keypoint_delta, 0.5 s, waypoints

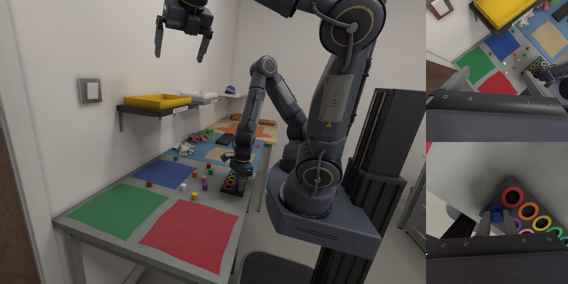R 150 447 777, 0 100 0, -45 0 89, 24. L -96 -55 594, -26 82 51, 89 0 46, 110. Base. Camera 480, 3 31 95, 100 -8 0

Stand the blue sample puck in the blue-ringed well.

R500501500506501488493501513 L500500500 B500500500
